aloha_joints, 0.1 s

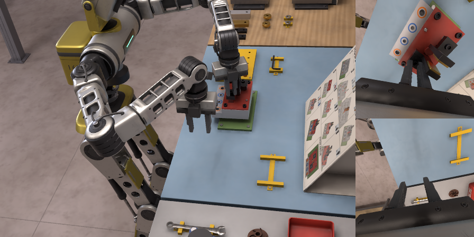R joints 96 64 -79 112 -81 104 -41, 395 -280 1079, 0 0 -100, 100 1 0, 40. L joints 97 12 -97 86 -82 85 5, 445 -2 999, 0 1 -100, 93 38 0, 12. Torso joints 441. Base. Camera 670 -1291 2017, -24 72 -65, 97 22 -12
[1.700, 0.210, -1.696, 1.499, -1.438, 1.492, 0.091, 0.11, 1.679, 1.110, -1.384, 1.952, -1.417, 1.814, -0.711, 0.37, 0.441, 0.000, 0.000, 0.000]

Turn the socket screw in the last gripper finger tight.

[1.687, 0.216, -1.677, 1.517, -1.459, 1.504, -0.351, 0.00, 1.679, 1.110, -1.384, 1.952, -1.417, 1.814, -0.710, 0.37, 0.441, 0.000, 0.000, 0.000]
